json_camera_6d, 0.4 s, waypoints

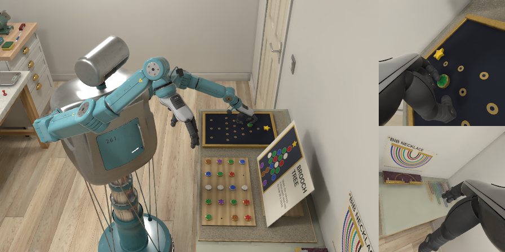R -17 22 1145, 2 75 66, 61 51 -61, 96, tips 15 -12 123, 21 106 124, 4 106 125. L 323 -11 2066, 3 76 65, -100 0 4, 23, tips 16 -21 106, 16 -73 108, 6 -44 74. Base. Camera 1386, -3 -76 -65
{"right": {"position": [-0.017, 0.022, 1.145], "rotation": [0.792, -0.414, 0.448, 0.610, 0.509, -0.607], "gripper": 0.096, "thumb": [0.015, -0.012, 0.123], "index": [0.021, 0.106, 0.124], "middle": [0.004, 0.106, 0.125]}, "left": {"position": [0.323, -0.011, 2.066], "rotation": [-0.029, 0.655, -0.755, -0.999, 0.000, 0.039], "gripper": 0.023, "thumb": [0.016, -0.021, 0.106], "index": [0.016, -0.073, 0.108], "middle": [0.006, -0.044, 0.074]}, "base": [0.000, 0.000, 0.000]}

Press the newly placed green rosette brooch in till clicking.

{"right": {"position": [-0.016, 0.022, 1.145], "rotation": [0.792, -0.414, 0.449, 0.610, 0.509, -0.607], "gripper": 0.096, "thumb": [0.015, -0.012, 0.123], "index": [0.021, 0.106, 0.124], "middle": [0.004, 0.106, 0.125]}, "left": {"position": [0.323, 0.003, 2.077], "rotation": [-0.030, 0.656, -0.755, -0.999, -0.002, 0.038], "gripper": 0.023, "thumb": [0.016, -0.020, 0.107], "index": [0.016, -0.073, 0.108], "middle": [0.006, -0.044, 0.074]}, "base": [0.000, 0.000, 0.000]}
